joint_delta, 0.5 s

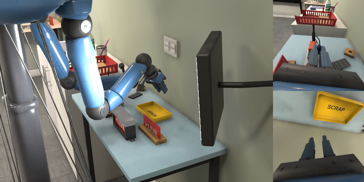R joints -11 2 118 0 -86 -5, 544 -129 175, 56 11 -82, -25 97 -5, 25. L joints -29 11 79 -71 -107 -91, 493 218 135, 18 93 -31, 97 -22 -12, 11. Torso joints 725. Base. Camera -443 -1352 824, 52 76 -38, 81 -58 -5

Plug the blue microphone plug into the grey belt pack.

L491472452418505612490 B500500500
